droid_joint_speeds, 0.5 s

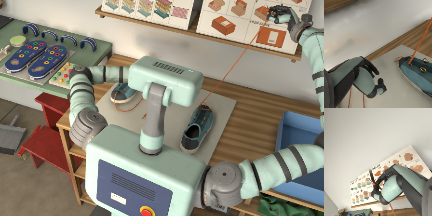R joints 114 81 -54 84 143 -45 76, 560 -162 644, 2 100 -9, 99 -1 12, 0, tips 15 31 90, 16 45 92, 5 38 52. L joints 79 63 -65 106 73 -64 97, 598 125 133, 2 -37 -93, -100 -4 0, 6, tips 15 -26 90, 15 -53 92, 5 -36 62. Torso joints 166. Base. Camera -447 -247 1123, 66 28 -70, 43 -90 5

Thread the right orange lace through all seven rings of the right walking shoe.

[-0.12, 0.12, 0.06, 0.09, 0.05, 0.02, -0.07, 1.00, 0.000, 0.000, 0.000, 0.000, 0.000, 0.000, 0.000, 0.000, 0.000, 0.00, 0.00, 0.00, 0.00, 0.00, 0.00, 0.00, 0.92, 0.000, 0.000, 0.000, 0.000, 0.000, 0.000, 0.000, 0.000, 0.000, 0.000, 0.000, 0.000, 0.000]
